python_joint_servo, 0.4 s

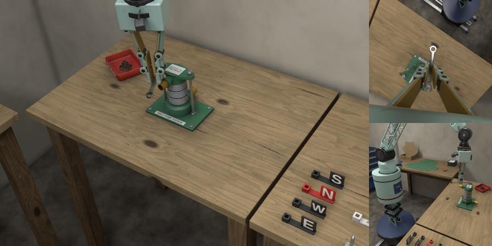R joints -2 34 103 -1 42 -21, 786 25 183, 1 -1 -100, -41 91 -2, 12. Torso joints 145. Camera -50 -753 997, 58 48 -66, 58 -81 -8
arm.servo_j([-0.038, 0.593, 1.805, -0.020, 0.732, -0.369])
arm.gripper.move(0.012)
torso.move(0.145)

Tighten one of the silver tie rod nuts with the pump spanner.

arm.servo_j([-0.058, 0.592, 1.808, 0.012, 0.743, -0.091])
arm.gripper.move(0.000)
